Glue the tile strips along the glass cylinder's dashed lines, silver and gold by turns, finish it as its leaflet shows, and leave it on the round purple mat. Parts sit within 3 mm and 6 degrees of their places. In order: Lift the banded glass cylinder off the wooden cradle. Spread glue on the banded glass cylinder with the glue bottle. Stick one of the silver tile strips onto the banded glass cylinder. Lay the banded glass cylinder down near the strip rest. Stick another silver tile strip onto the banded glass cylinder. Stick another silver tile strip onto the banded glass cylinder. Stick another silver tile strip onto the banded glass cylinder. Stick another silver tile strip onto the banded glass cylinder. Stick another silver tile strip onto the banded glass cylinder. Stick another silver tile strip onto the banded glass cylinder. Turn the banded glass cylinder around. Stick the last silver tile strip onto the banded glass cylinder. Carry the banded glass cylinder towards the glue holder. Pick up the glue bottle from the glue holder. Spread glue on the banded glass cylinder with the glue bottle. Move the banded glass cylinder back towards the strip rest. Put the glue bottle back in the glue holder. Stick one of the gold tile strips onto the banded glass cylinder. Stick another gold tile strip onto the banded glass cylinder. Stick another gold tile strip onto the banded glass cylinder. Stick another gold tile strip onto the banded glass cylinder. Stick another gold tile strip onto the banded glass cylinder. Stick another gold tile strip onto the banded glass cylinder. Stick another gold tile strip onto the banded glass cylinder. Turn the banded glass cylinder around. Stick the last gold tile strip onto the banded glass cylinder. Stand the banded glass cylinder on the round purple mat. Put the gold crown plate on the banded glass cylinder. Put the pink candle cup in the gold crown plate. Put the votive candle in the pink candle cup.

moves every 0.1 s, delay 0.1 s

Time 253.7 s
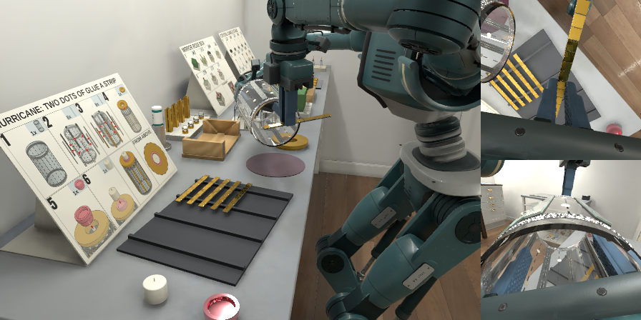C523 R516567490521501402407470479082e549538597 L525557438504600509530507405012e556502366

L506482532501536502500e480483526
L502489538501535502500e476484532
L500493542501534503500e473488536
L498495545501535503500e472491540
L497496546501535504500
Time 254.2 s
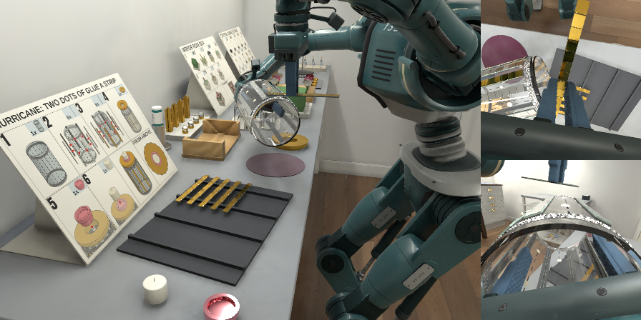C523 R516567490521501402407470479082e549538597 L527548456506600506465508407012e544494381

L497498546501534504500
L498498546501534504500
L497497546501534504500
L497497544501533503500
L498498537501528503500
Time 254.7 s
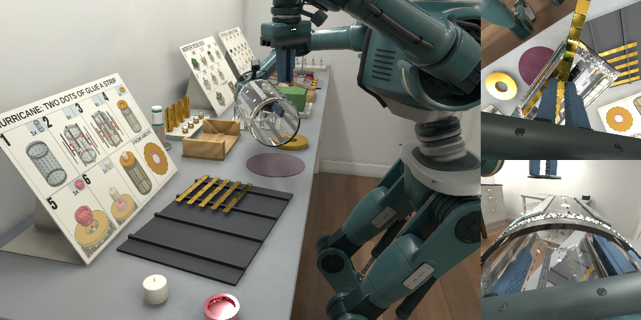C523 R516567490521501402407470479082e549538597 L525546481502600504415504447012e532492405

L498499528500521503500
L499499515500511502500e499498515
Le501497504
L500499500501500500500
L501499499
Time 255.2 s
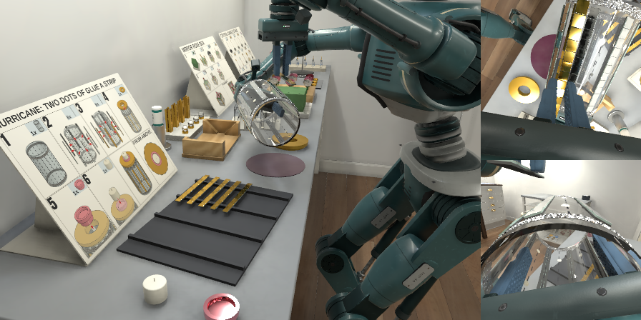C523 R516567490521501402407470479082e549538597 L524545493500600504403500477012e529493417

hold
hold
L500500500
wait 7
L491502498500501500500
L482505496
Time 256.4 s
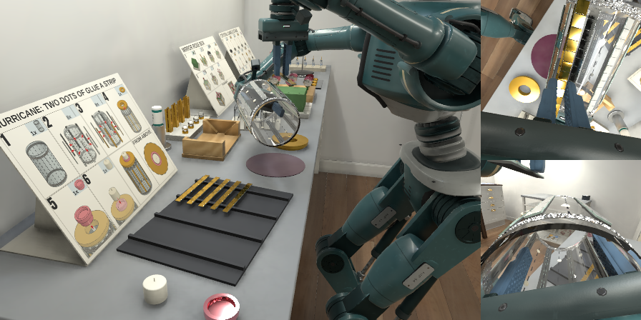C523 R516567490521501402407470479082e549538597 L524545493500600504403501476012e529493417

L477509494
L478511494500501500500
L486512497
L495511499
L500506500
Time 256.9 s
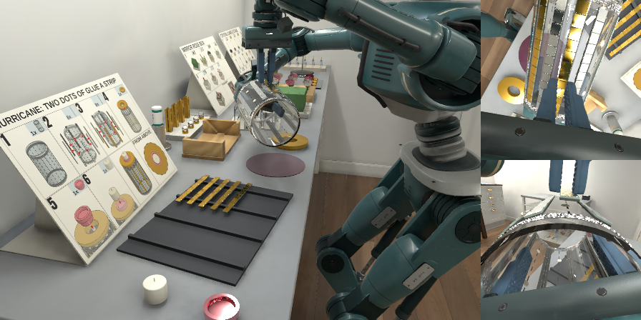C523 R516567490521501402407470479082e549538597 L514550491500600504402501478012e527497415

L501502500
hold
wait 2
L501500500500500500514
L501500500500500500504
hold
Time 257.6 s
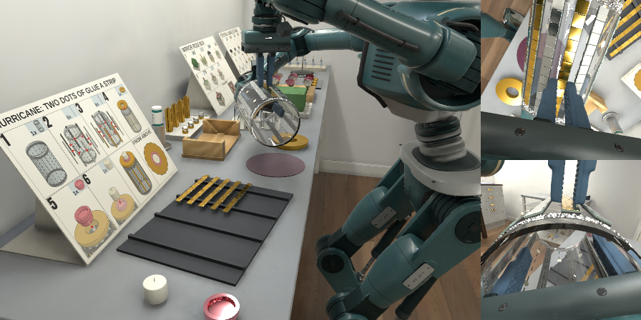C523 R516567490521501402407470479082e549538597 L514551491500600504402501478012e527498415

L499493499500498500500
L498482496500495500504
L494480490500486501500
L490487483499474501500
R500498500498500504500 L487496479498467502500
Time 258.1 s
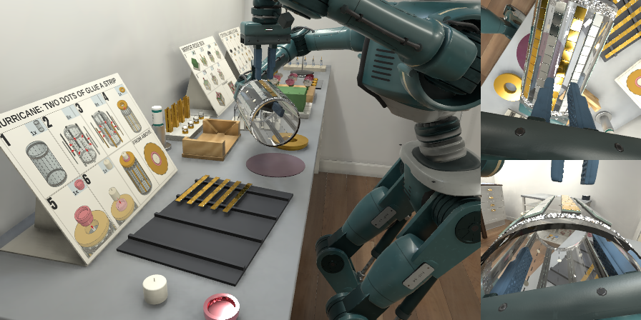C523 R516567490521501402407470479082e549537597 L513546489499600504405500468020e528495413

R500498500496500510500 L486503478498465502500
R500498500495500516500 L486506478498464502500e507493487
R501499500494499522500 L487506477498464502500e507492489
R501498500493499525500 L487506477498465502500
R500498500493500525500 L487507478498465503500
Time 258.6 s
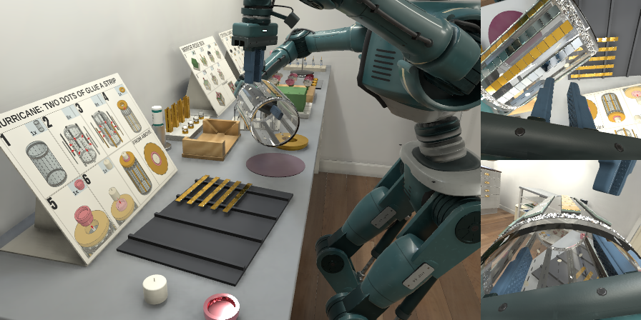C523 R516567490522501402417448481082e549540597 L506547477495600499444496417020e532491406

R500498500493500524500 L487509478498464502500
R501498500494500523500 L489510478498464502500
R500498500494500519500 L489513477499464502500
R500498500495500515500 L490516478499464502500
R500498499496500510500 L491522478499465501500
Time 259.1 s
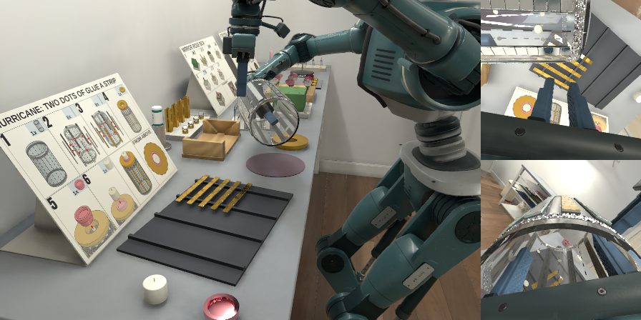C523 R516567490522501402447416487082e551544598 L500552465495600493507493400020e534491401

L493527478500465501500e501505491
L496533480501467501500
L498539482502470501500
L501545484503474501500
L503547486504477501500
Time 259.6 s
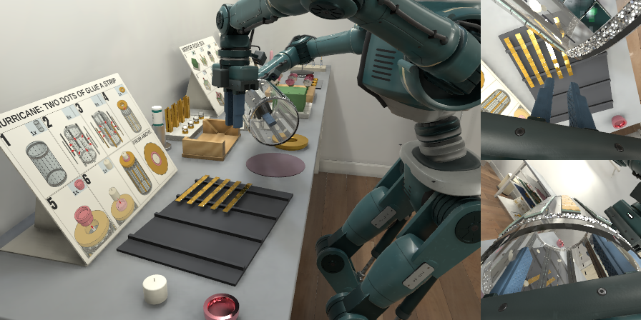C523 R516567490522501402455411489082e551545598 L496568454499600492564494424020e534496396

R501498500 L503546488504479501500
L503546489504479500500
L503541490503482500500
L503533491502486500500e498513497
L502521494502491501500
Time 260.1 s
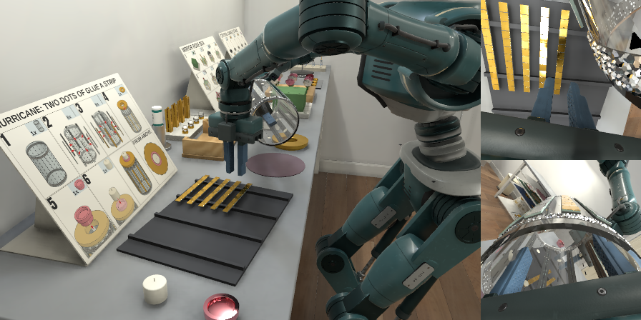C523 R516567490522501402455412489082e551545598 L498593447501600498589499454020e532507390

L500508498501496501500
L500501500
hold
hold
hold
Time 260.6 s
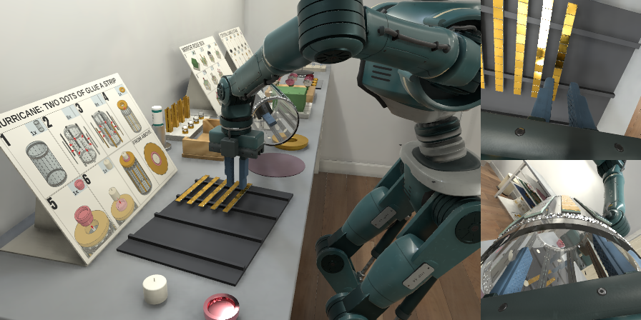C523 R516567490522501402455412489082e551545598 L498599445500600500592500462020e532509389

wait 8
L498510501e497511500
L496520502500499500500e495521500
L497523501
L498519501
L499511501501500500500
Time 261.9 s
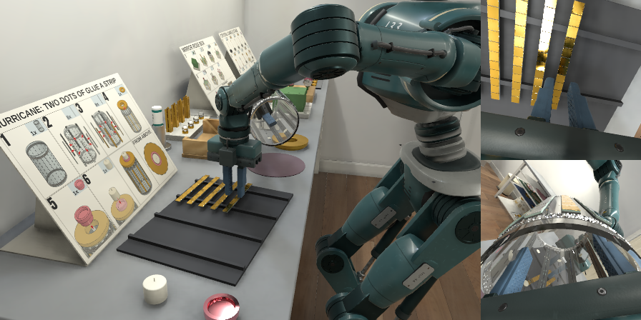C523 R516567490522501402455412489082e551545598 L497605446500600500593500463020e531515390

L500504500
hold
L501500500500500500488
hold
hold
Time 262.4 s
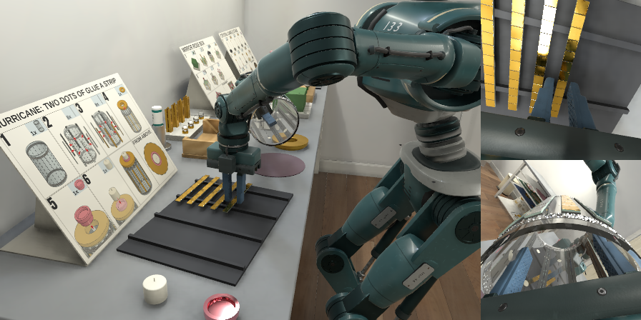C523 R516567490522501402455412489082e551545598 L497608446500600500593500463016e530517390

hold
hold
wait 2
L501488499500501500500
L504474497500503500500
L512462491501509499500
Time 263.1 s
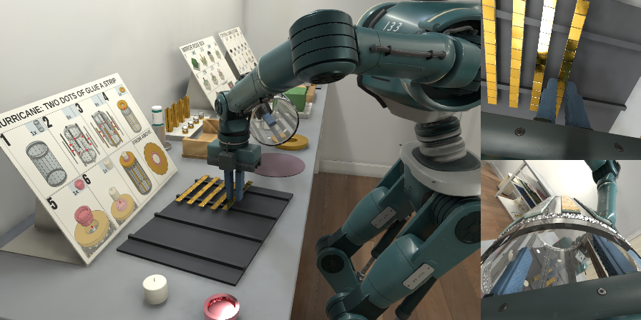C523 R516567490522501402455412489082e551545598 L497605446500600500592500462012e530516389

L523458485502517497500
L531456479503523496500
L535457476503526496500
L537457475503528496500
L538457475503528495500
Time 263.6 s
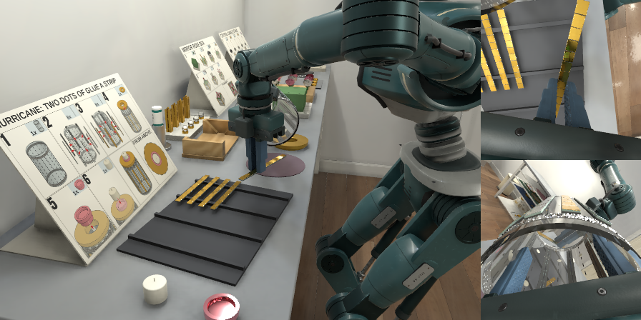C523 R516567490522501402455412489082e551545598 L511583436505600504572499431012e544508374

L538457474503528495500e537495473
L537457476503529495500
L535457482503532496500
L532460490503534496500
L524465505503536498500
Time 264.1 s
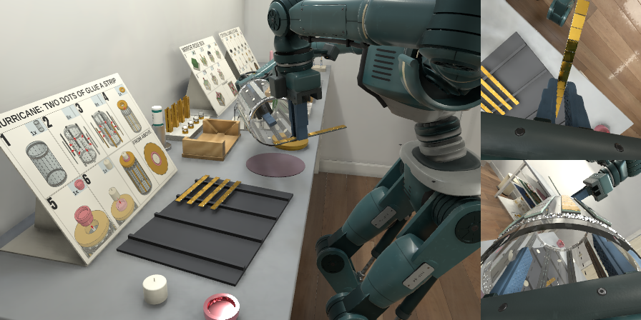C523 R516567490522501402455412489082e551545598 L531560425514599505525501403012e563506361

L516472520503537500500
L506481536503536501500e475475525
L498488547503534502500e468472534
L493493552503531503500
L491496553504529504500
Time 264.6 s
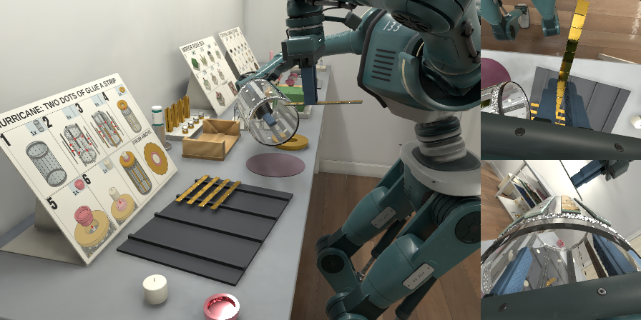C523 R516567490522501402455412489082e551545598 L535548441513599500461505408012e555496369

L489497554504528504500
L489498554504527504500
L489498555504527504500e474493547
L489497555505528505500e479494547
L489497554504528505500
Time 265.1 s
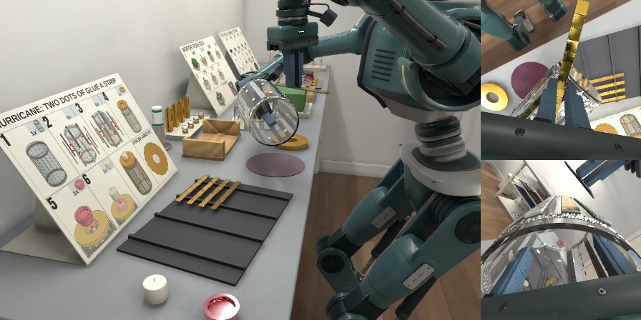C523 R516567490522501402455412489082e551545598 L529546470506600500420505441012e538490394

L489498552504526504500
L490498544503522504500
L493498533503517503500
L496499517502509502500
L499500505
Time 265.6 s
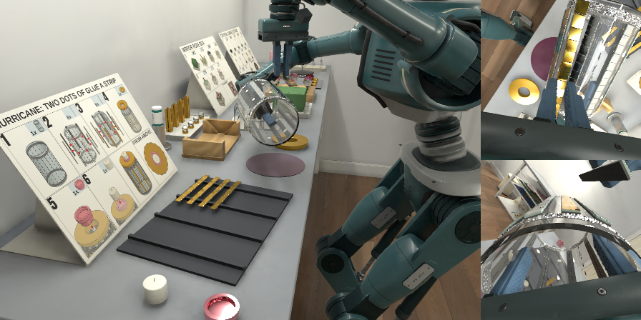C523 R516567490522501402455412489082e551545598 L524545493500600504402501478012e530491415

hold
L500500500
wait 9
L499500500
L491501498500501500500
L483504497
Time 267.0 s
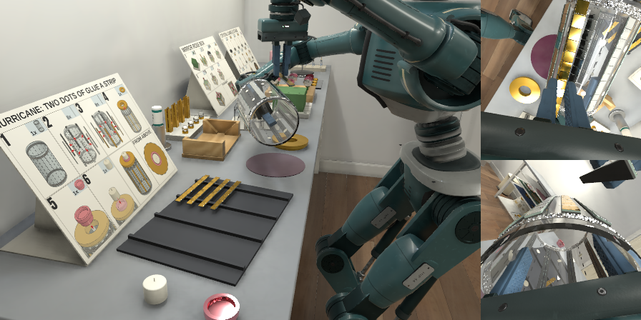C523 R516567490522501402455412489082e551545598 L524545493500600504402501478012e530491416

L478507496500501500500
L478510496500502500500
L486511497
L495511499
hold
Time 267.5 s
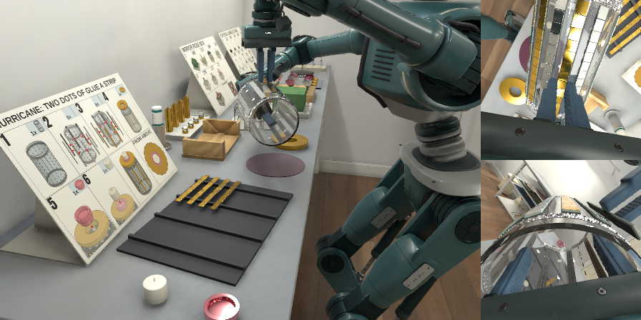C523 R516567490522501402455412489082e551545598 L514549491500600504402501481012e528495415

hold
L501500500
hold
hold
R500498500
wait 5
L500500500500500500515
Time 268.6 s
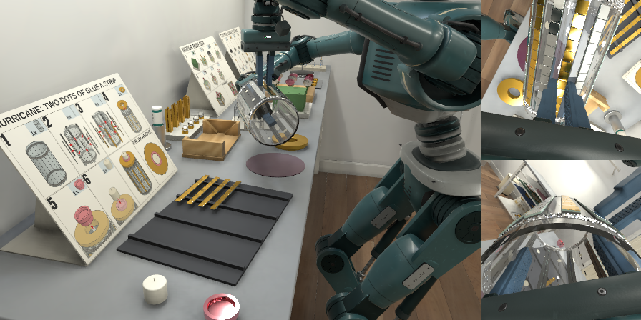C523 R516567490522501402455412489082e551545598 L514551491500600504402501481012e527496415

L500500500500500500504
L500498500500499500500
L498489498499496500500
L495480494499492501504
L490486487498481503500e508485493
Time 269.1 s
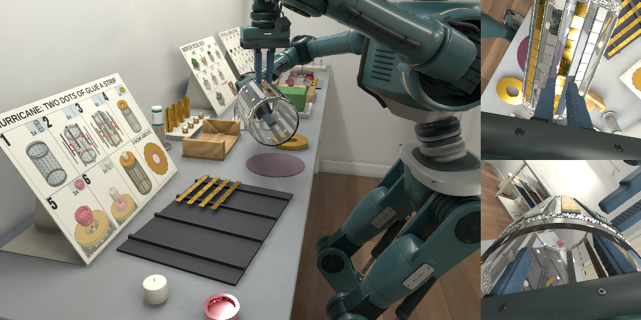C523 R516567490522501402455412489082e551545598 L513548490500600503403501477016e528495415

R500498500498500501500 L485498480497470504500
R500498500497500506500 L481507478497465505500
R500498500496500513500 L480512477497464506500
R501498500495500519500 L481514477497464506500
R501498500493500523500e502506500 L482514476497464505500
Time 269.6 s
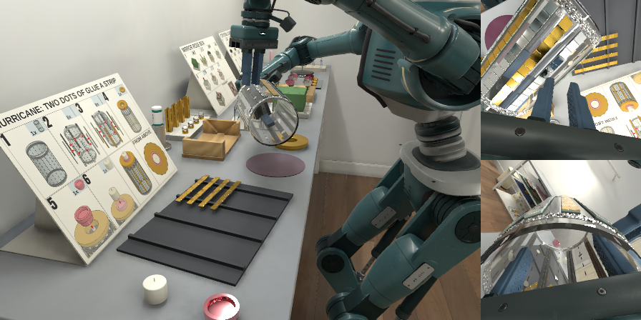C523 R516567490521502402467406491082e552546598 L505549479492600496431491428020e531490411

R500498500493499525500 L482514477497464505500
R500498500493499525500 L483515477497464505500
R501498500493500523500 L484517477497464505500e501499499
R501498500494500522500 L486520477498464504500e500501499
R500498500495500518500 L487522478499464504500
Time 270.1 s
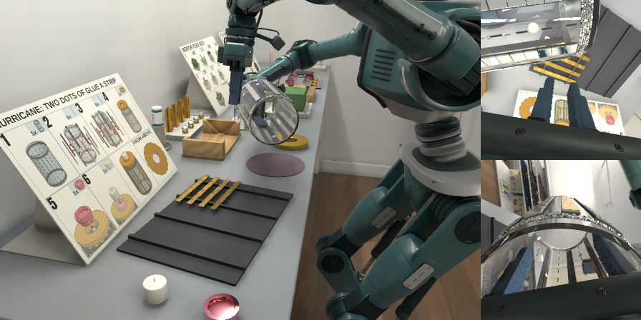C523 R516567490522501402512401501082e553549598 L495558467491598484492484402020e532490409

R500498500495500513500 L488525479501464503500
R500498499496500507500 L491529480502464503500
L493533481503465503500
L496537482505466502500
L499540484507467501500
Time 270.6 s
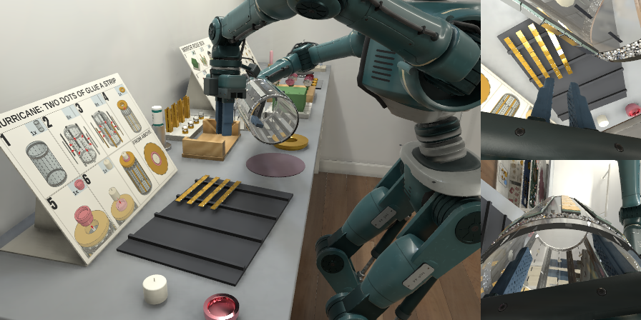C523 R516567490522501402529405505082e554551598 L490574456497599483556488418020e530495406

L501544486508468501500
L502545487509471502500
L503539490508476502500e500524480
R501498500 L503529493506481501500e501521483
L502516496504489500500e501513490
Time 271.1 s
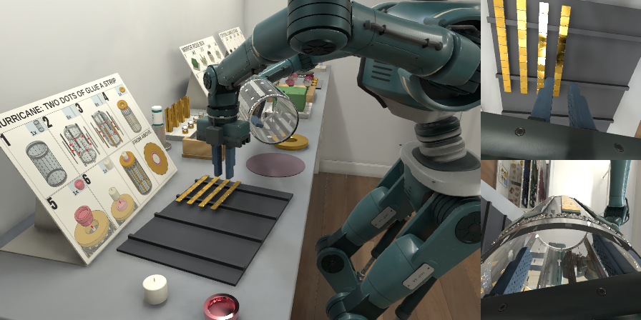C523 R516567490522501402529404505082e554551598 L491596449500600498590499456020e529507396

hold
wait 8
L500500500
hold
hold
hold
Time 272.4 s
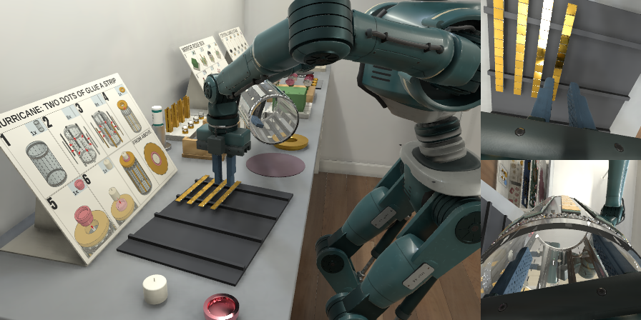C523 R516567490522501402529404505082e554551598 L491599448500600500593500462020e529510394

L498510501
L496520501500499501500
L497524501
L498520501
L499512501
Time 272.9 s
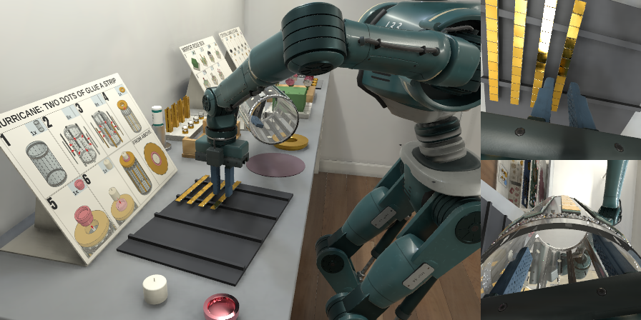C523 R516567490522501402529404505082e554551598 L490607449500600500593500463020e528514395

hold
hold
L500499500500500500487
hold
hold
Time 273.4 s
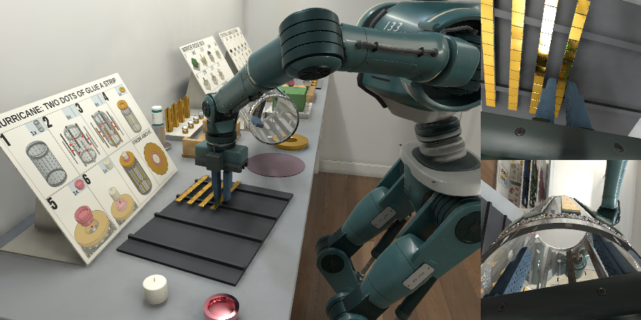C523 R516567490522501402529404505082e554551598 L490609449500600500593500463012e527516396

hold
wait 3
L502489499
L504476497500502500500
L512465492501508499500
L522461486502515498500
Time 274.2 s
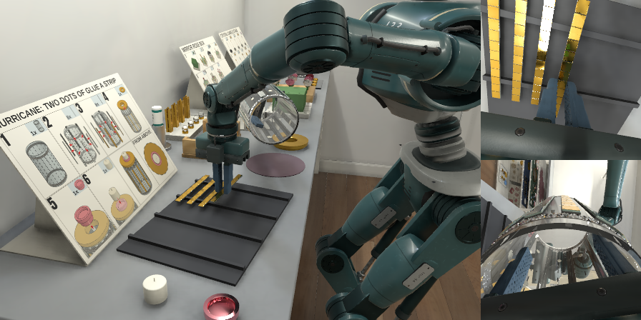C523 R516567490522501402529404505082e554551598 L491602448500600500592500460012e528513394

L531460480502520497500
L536461477502523496500
L538462476503524495500
L538462475503525495500
R500498500499500500500 L539462475503525496500e536493469
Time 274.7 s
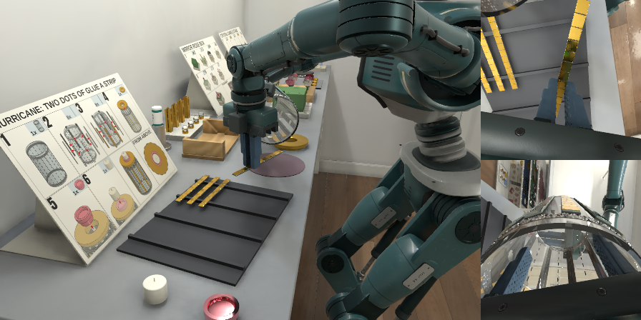C523 R516567490522501402529404505082e554551598 L508581437506600504570499428012e543505377

L539462476503525496500
L539462476502526495500
L537462478502527495500
L534463488503530496500
L529465499503533498500
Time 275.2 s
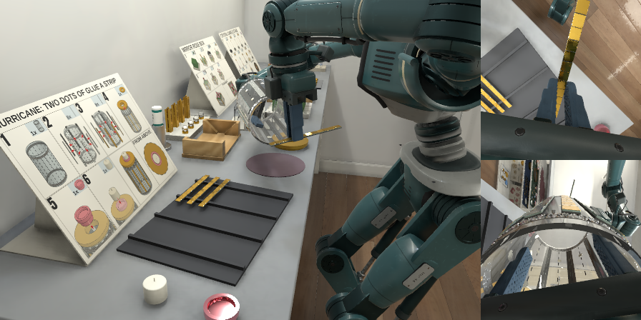C523 R516567490522502402529404505082e554551598 L529560425514599505528501404012e562504362

L520472514503535499500e497485507
L511479528503535500500
L502486540503533502500
L496491547503531503500
L492495551503529503500
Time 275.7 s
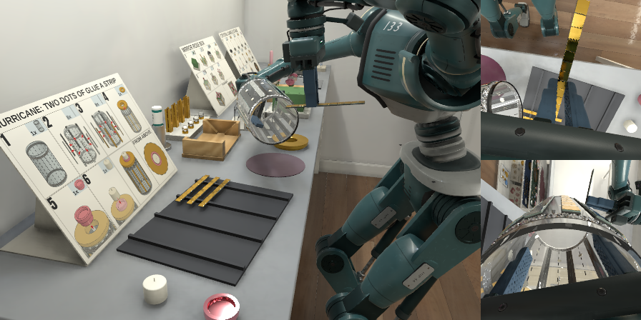C523 R516567490522502402529404505082e554551598 L535548438514599500466505406012e558496367

L490497552504527503500e468483542
L490498552504527504500e472487543
L490497551504527504500e474491544
L489497551504527504500e476495544
L489497552504527504500e479498545
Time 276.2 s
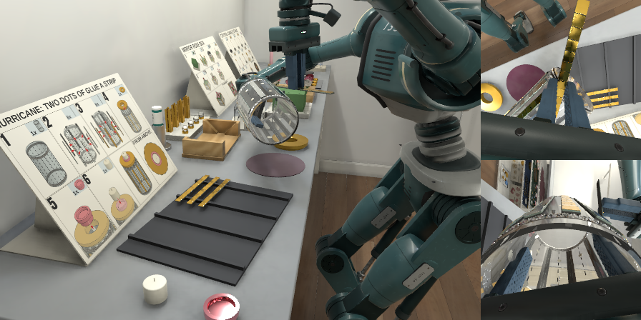C523 R516567490522502402529404505082e554551598 L530546466507600500423505436012e541488390

L490498551504526504500e482501545
L490498549503525504500
L491498540503521504500
L493498530503516503500
L496499516502508501500
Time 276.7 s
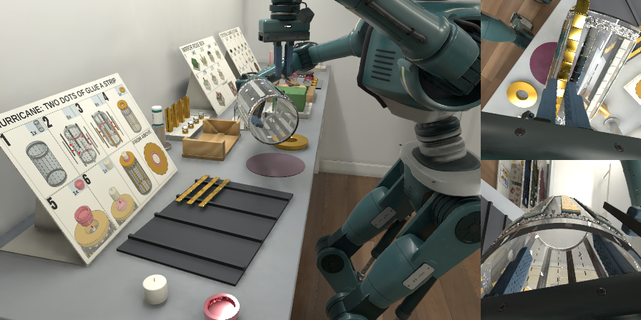C523 R516567490522502402529404505082e554551598 L525545490501600502403501476012e532488413

hold
hold
L501500500500500501500
hold
hold
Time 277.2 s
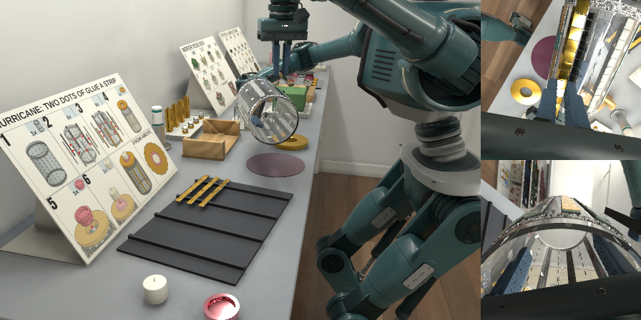C523 R516567490522502402529404505082e554551598 L524545493500600504402501481012e531489417

hold
hold
L500499500
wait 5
L491503498
L482505497
L477508497
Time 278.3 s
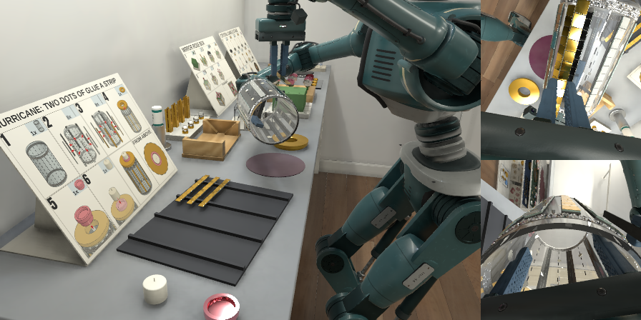C523 R516567490522502402529404505082e554551598 L521546492500600503402501480012e530490416

L477510497499499500500
L485511498
L495510499500500500500
L500506500
L501502500
